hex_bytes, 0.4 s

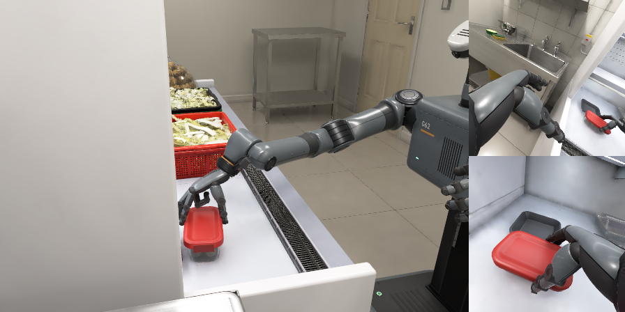R -80 557 875, -1 94 -35, -100 -3 -6, 93, tips 16 -5 124, 29 105 124, 6 104 124, -14 43 57. L 371 303 584, -72 53 46, 55 2 83, 96, tips 17 13 122, 29 -106 124, 6 -107 125, -18 -107 121. Camera 622, 0 40 92, 100 0 0

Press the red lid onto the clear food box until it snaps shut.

8038047ED7FF8008012DF8178068018008008008008008008008008007FE8027FC7FF800801000800800800800800800800800800800800800
